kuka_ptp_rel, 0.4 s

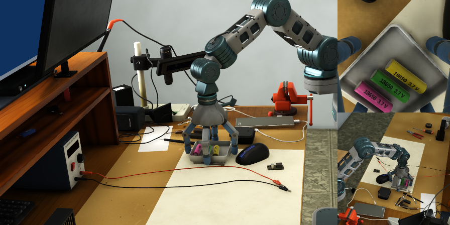R joints -16 -26 41 85 0 54 -48, 554 349 24, 0 0 -100, 0 100 0, 128, tips 0 -73 158, 73 0 158, 0 74 158, -73 0 158. Torso joints 492. Camera 214 1954 760, 26 -90 -34, -96 -24 -10

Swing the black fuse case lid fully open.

PTP_REL {A1 -0.03, A2 0.03, A3 -0.82, A4 -0.10, A5 0.01, A6 0.90, A7 -0.01}
GRIP(129.3)
SET_thumb({thumb_x 0.0, thumb_y -2.3, thumb_z 0.1})
SET_index({index_x 1.9, index_y 0.0, index_z 0.1})
SET_middle({middle_x 0.0, middle_y 1.3, middle_z 0.1})
SET_ring({ring_x -1.3, ring_y 0.0, ring_z 0.1})
